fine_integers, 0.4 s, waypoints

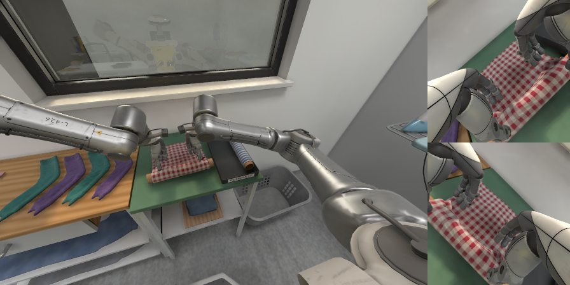R 583 -62 79, -26 -2 -97, 93 28 -25, 50, tips 13 18 134, 25 84 135, 6 84 135, -11 84 132. L 572 78 79, -25 -2 -97, -96 13 25, 50, tips 13 -18 135, 25 -84 136, 7 -84 135, -11 -84 131. Base. Camera 138 -22 511, 74 -20 -64, -26 -97 0
58325,-6185,7913,-17572,-23533,2539,5010,1319,1789,13429,2473,8407,13527,618,8430,13537,-1119,8425,13150,57209,7818,7905,19295,-21986,-2259,4953,1320,-1807,13453,2490,-8360,13562,661,-8401,13516,-1124,-8446,13141,0,0,0

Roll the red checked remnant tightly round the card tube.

57157,-6287,3757,-17759,-23687,2229,5040,1331,1924,13430,2470,8421,13526,622,8437,13533,-1115,8436,13149,56177,7667,3709,19466,-22185,-2005,4938,1351,-1948,13451,2489,-8264,13561,657,-8408,13512,-1120,-8459,13140,-6,9,4
